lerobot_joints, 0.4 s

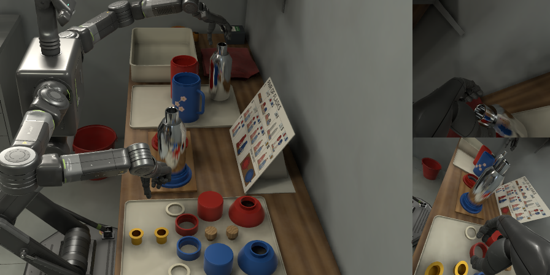R joints 61 97 -65 115 121 -60 -56, 325 -374 192, 0 0 -100, 43 90 0, 36, tips 15 21 124, 23 72 125, 6 72 125, -10 40 66, -22 39 60. L joints 100 59 -85 72 66 -63 34, 627 467 325, 16 5 -99, -94 -29 -17, 70, tips 15 -4 125, 21 -90 126, 4 -89 126, -12 -90 122, -27 -90 109. Torso joints 319. Base. Camera 341 -1527 1181, 10 82 -57, 99 -10 4
{"right_j1.pos": 61.2, "right_j2.pos": 97.0, "right_j3.pos": -64.9, "right_j4.pos": 114.6, "right_j5.pos": 121.3, "right_j6.pos": -60.3, "right_j7.pos": -55.9, "right_grip.pos": 37, "right_thumb_x.pos": 15.0, "right_thumb_y.pos": 21.3, "right_thumb_z.pos": 124.3, "right_index_x.pos": 23.4, "right_index_y.pos": 72.2, "right_index_z.pos": 125.5, "right_middle_x.pos": 6.0, "right_middle_y.pos": 71.9, "right_middle_z.pos": 125.0, "right_ring_x.pos": -9.8, "right_ring_y.pos": 40.2, "right_ring_z.pos": 65.6, "right_little_x.pos": -21.6, "right_little_y.pos": 39.3, "right_little_z.pos": 59.5, "left_j1.pos": 99.9, "left_j2.pos": 58.6, "left_j3.pos": -84.6, "left_j4.pos": 72.1, "left_j5.pos": 65.8, "left_j6.pos": -63.3, "left_j7.pos": 33.7, "left_grip.pos": 73, "left_thumb_x.pos": 15.2, "left_thumb_y.pos": -4.2, "left_thumb_z.pos": 124.5, "left_index_x.pos": 21.2, "left_index_y.pos": -89.6, "left_index_z.pos": 125.6, "left_middle_x.pos": 4.0, "left_middle_y.pos": -89.4, "left_middle_z.pos": 125.8, "left_ring_x.pos": -12.4, "left_ring_y.pos": -89.8, "left_ring_z.pos": 121.7, "left_little_x.pos": -27.0, "left_little_y.pos": -89.8, "left_little_z.pos": 108.9, "t1.pos": 319.0, "forward.pos": 0.0, "left.pos": 0.0, "turn_left.pos": 0.0}

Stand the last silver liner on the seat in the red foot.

{"right_j1.pos": 61.2, "right_j2.pos": 97.1, "right_j3.pos": -64.9, "right_j4.pos": 114.6, "right_j5.pos": 121.3, "right_j6.pos": -60.3, "right_j7.pos": -55.9, "right_grip.pos": 38, "right_thumb_x.pos": 15.2, "right_thumb_y.pos": 20.7, "right_thumb_z.pos": 124.3, "right_index_x.pos": 23.4, "right_index_y.pos": 72.3, "right_index_z.pos": 125.5, "right_middle_x.pos": 6.0, "right_middle_y.pos": 71.8, "right_middle_z.pos": 125.0, "right_ring_x.pos": -9.9, "right_ring_y.pos": 40.2, "right_ring_z.pos": 65.7, "right_little_x.pos": -21.4, "right_little_y.pos": 39.2, "right_little_z.pos": 59.7, "left_j1.pos": 98.4, "left_j2.pos": 55.8, "left_j3.pos": -83.6, "left_j4.pos": 61.1, "left_j5.pos": 66.3, "left_j6.pos": -60.3, "left_j7.pos": 28.8, "left_grip.pos": 73, "left_thumb_x.pos": 15.1, "left_thumb_y.pos": -4.6, "left_thumb_z.pos": 124.6, "left_index_x.pos": 21.2, "left_index_y.pos": -89.4, "left_index_z.pos": 125.6, "left_middle_x.pos": 4.0, "left_middle_y.pos": -90.4, "left_middle_z.pos": 125.8, "left_ring_x.pos": -12.4, "left_ring_y.pos": -89.9, "left_ring_z.pos": 121.7, "left_little_x.pos": -27.3, "left_little_y.pos": -92.0, "left_little_z.pos": 108.8, "t1.pos": 318.8, "forward.pos": -0.1, "left.pos": 0.0, "turn_left.pos": 0.0}
